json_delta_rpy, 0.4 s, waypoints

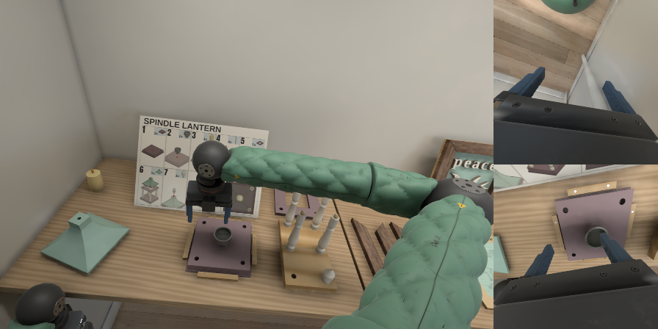R 594 -220 973, 4 1 -100, -7 -100 -1, 88. L 428 150 678, 0 0 -100, 0 100 0, 110. Camera 108 -199 1528, 79 -17 -59, -13 -98 12

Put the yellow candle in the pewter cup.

{"right": {"position": {"x": 68.9, "y": 135.5, "z": 12.6}, "rotation": {"roll": 1.5, "pitch": -7.9, "yaw": 16.8}}, "left": {"position": {"x": 0.4, "y": -0.3, "z": -0.3}, "rotation": {"roll": -0.1, "pitch": 0.0, "yaw": 0.0}}}
